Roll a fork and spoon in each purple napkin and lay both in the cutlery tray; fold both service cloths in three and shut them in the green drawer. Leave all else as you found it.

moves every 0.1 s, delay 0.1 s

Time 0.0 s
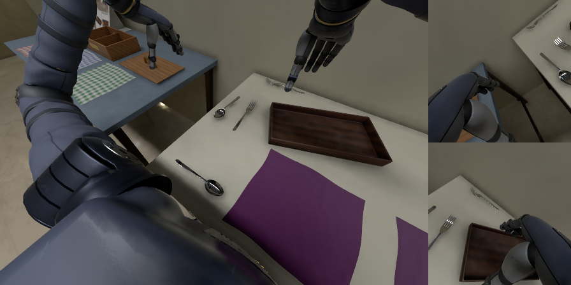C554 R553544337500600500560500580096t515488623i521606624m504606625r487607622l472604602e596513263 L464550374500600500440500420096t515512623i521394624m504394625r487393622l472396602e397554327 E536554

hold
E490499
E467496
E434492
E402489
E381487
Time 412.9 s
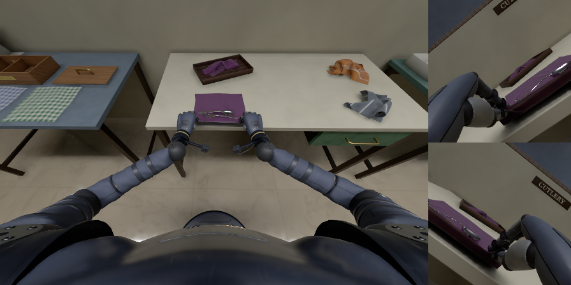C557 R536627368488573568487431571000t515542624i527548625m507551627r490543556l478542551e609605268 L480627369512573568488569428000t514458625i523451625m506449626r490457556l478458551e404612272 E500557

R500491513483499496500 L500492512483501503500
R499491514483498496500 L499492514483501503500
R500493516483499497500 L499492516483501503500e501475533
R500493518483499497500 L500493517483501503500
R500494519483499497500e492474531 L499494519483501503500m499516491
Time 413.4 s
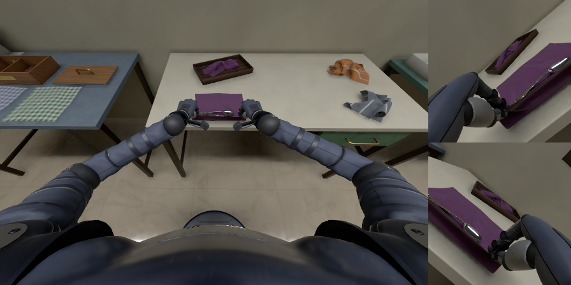C557 R536623375492591541482458589000t515543624i527548625m507551627r490543556l478542551e611592284 L480623375508591541482542411000t514458625i523451625m506448626r490457556l478458551e403601288 E500557

R500494516485499497500 L499494516485501503500
L500496508
L499499502498500500500
hold
L499500500
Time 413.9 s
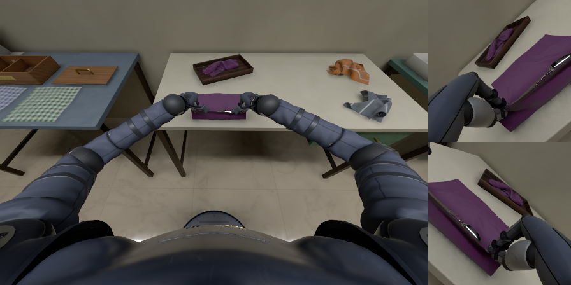C557 R536621379494597526479474594000t515543624i527548625m507551627r490543556l478542551e608584294 L480621380506597525480526406000t514458625i523451625m505449626r490457556l478458551e407593298 E500557

hold
R501501502
R501501503498500499500 L500501502498500501500
R501501507494500499500 L500501506495500501500
R500501511492501498500 L500501511492500502500
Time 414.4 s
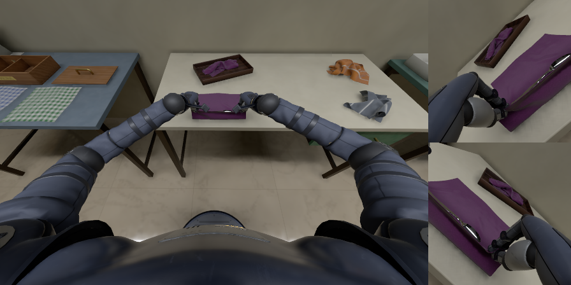C557 R536622380495597523479476595000t515543624i527548625m507551627r490543556l478542551e607584295 L480621380505597523480524405000t514458625i523451625m505449626r490457556l478458551e407593298 E500557

R499501513491500498500 L499502513490500502500
R500502512490500498500 L499502513490500502500
R500501512490500498500 L499501512491499502500
R500500510492500498500 L499501510492499502500
R500500505 L499501506
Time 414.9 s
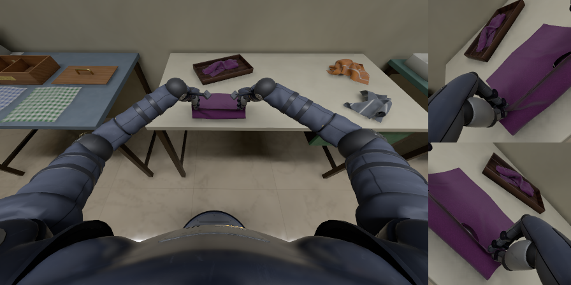C557 R536623386498600505479494598000t515543624i527548625m507551627r490543556l478542551e601580302 L480622386502600506480506402000t514458625i523451625m505448626r490457556l478458551e414588305 E500557

L499500502499500501500
hold
hold
L499501500
L499501500
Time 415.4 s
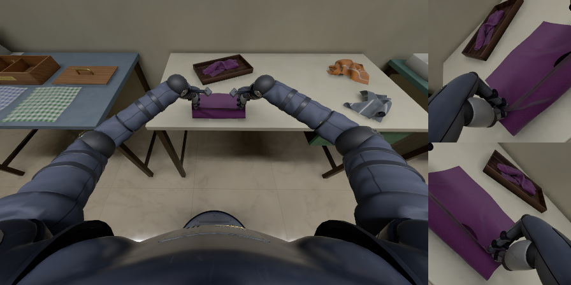C557 R536623386499600504479496598000t515543624i527548625m507551627r490543556l478542551e599579304 L480622387501600503479504402000t514458625i523451625m505448626r490457556l478458551e416587307 E500557

R500500498 L499501499 B501500500
R500500497 L499500497 B502500500
R501500496 L499500496 B504500500
R501500495 L499501495 B505500500
R500500494 L499501494 B506500500
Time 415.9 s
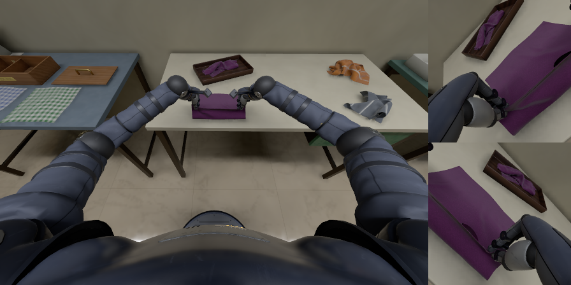C557 R536623385499600504479496598000t515543624i527548625m507551627r490543556l478542551e600579303 L480622386501600504479504402000t514458625i523451625m505448626r490457556l478458551e415587307 E500557

R500500492 L499501493 B507500500
R500500491 L499500491 B509500500
R501500490 L499500490 B510500500
R501500489 L499500490 B511500500
R500500488 L499500488 B512500500
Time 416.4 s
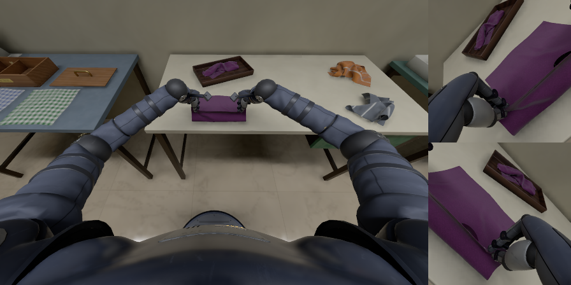C557 R536623380499600504479496598000t515543624i527548625m507551627r490543556l478542551e602580301 L480622381501600504479504402000t514458625i523451625m505448626r490457556l478458551e413588304 E500557

R500500487 L499500487 B512500500
R501500486 L499501486 B513500500
R501500485 L500500485 B514500500
R500500485 L500500485 B515500500
R500500485e508498495 L499501485 B515500500
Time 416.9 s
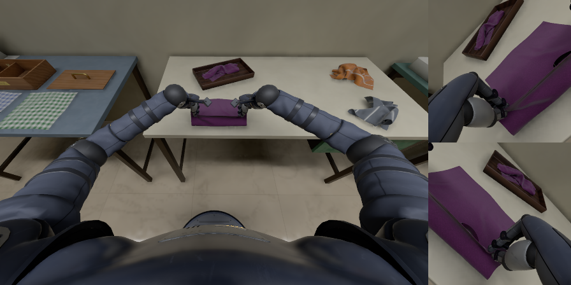C557 R536623373499600504479496598000t515543624i527548625m507551627r490543556l478542551e605581297 L480622373501600504480504402000t514458625i523451625m505448626r490457556l478458551e410590301 E500557

R501500484 L499500484e492500495 B516500500
R501500483 L499500483e492499495 B516500500
R501500483 L499500483 B516500500
R500500483 L500501483 B516500500
R500500483 L499500483 B517500501
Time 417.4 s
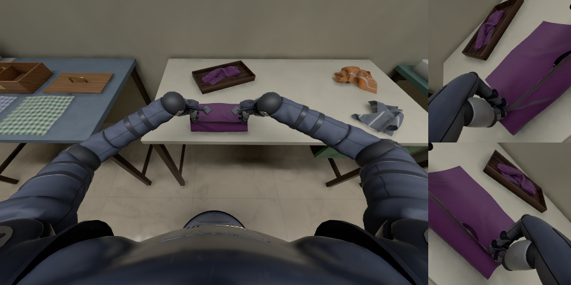C557 R536623364499600504479496598000t515543624i527548625m507551627r490543556l478542551e609581294 L480622364501600504479504402000t514458625i523451625m505448626r490457556l478458551e406591298 E500557

R501500483 L499500483 B517500501
R501500484 L500500484 B516500500
R500500484 L499501484 B516500500
R500500483 L499500484 B515500500
R500500484 L499500485 B515500500
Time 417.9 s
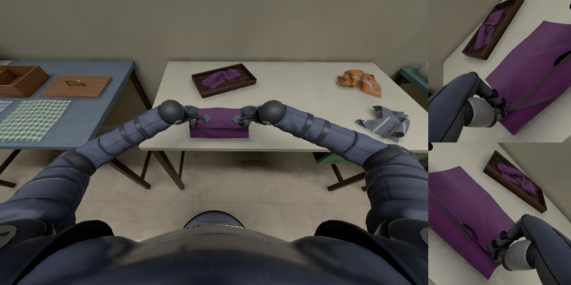C557 R535623354499600504479496598000t515543624i527548625m507551627r490543556l478542551e612582290 L479623355501600504480504402000t514458625i523451625m505448626r490457556l478458551e403593295 E500557

R501500485 L500500485 B514500500
R501500486 L500500486 B514500500
R501500487 L499500487 B513500500
R500499488 L499500487 B512500500
R500499489 L499500488 B511500500
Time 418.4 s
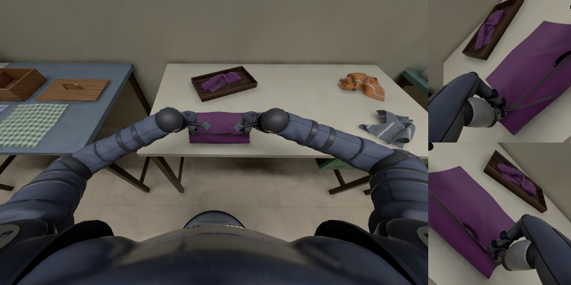C557 R535623347499600504479496598000t515543624i527548625m507551627r490543556l478542551e615582287 L479622347501600504479504402000t514458625i523451625m505448626r490457556l478458551e401594292 E500557

R501500489 L499500490 B510500500
R501500491 L500500491 B508500500
R500500492 L500500492 B507500500
R500500493 L499500493 B507500500
R501500494 L499500495 B506500500
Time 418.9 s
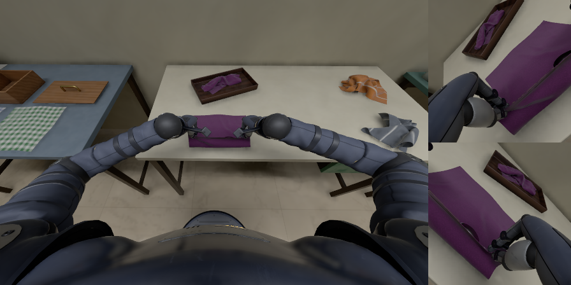C557 R535623342499600504479496598000t515543624i527548625m507551627r490543556l478542551e616583285 L479622342501600504479504402000t514458625i523451625m505448626r490457556l478458551e400595290 E500557

R501500496 L500501496 B504500500
hold
R500499498 L499500498 B501500500
hold
R500500500 L499500500
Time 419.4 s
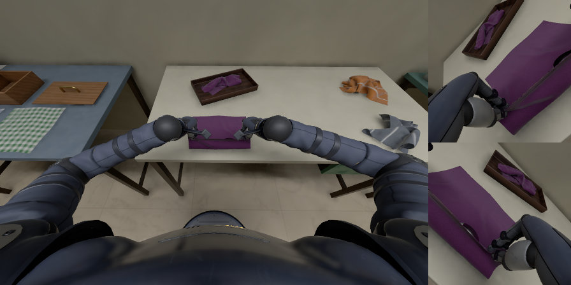C557 R535623340499600504479496598000t515543624i527548625m507551627r490543556l478542551e617583285 L479623341501600504479504402000t514458625i523451625m505448626r490457556l478458551e399595290 E500557

hold
hold
R500500501499500500500 L500500501499500500500
R500502507495500499500 L500502506495500501500
R501503513490500497500 L500504513490500502500
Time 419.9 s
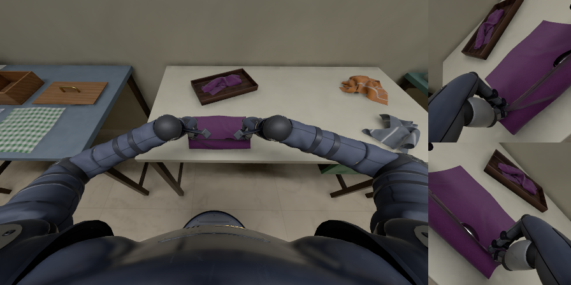C557 R535623340499600502479498598000t515543624i527548625m507551627r490543556l478542551e617583285 L479623341501600502479502402000t514458625i523451625m505448626r490457556l478458551e399595290 E500557

R501504516487500497500 L501505516487500503500
R501505515487500497500 L501505515487500503500
R500505513487500497500 L500505512487501503500
R500505511488500497500 L500505511488501503500
R500506510489500497500 L499506510489500502500
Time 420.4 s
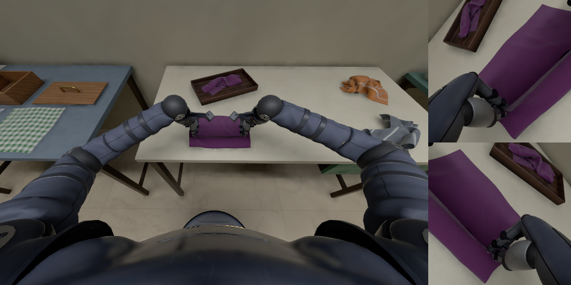C557 R536626347504598479480522596000t515543624i527548625m507551627r490543556l478542551e610581294 L480626347495598479479478405000t514458625i523451625m505448627r490457556l478458551e406593298 E500557

R500507508490500498500 L500507509490500502500
R500507507491500498500 L500507508491500502500
R500507507491500498500 L499508507492500502500
R500508506491500498500 L499508506492500502500
R500508505492499498500 L499508505492500502500
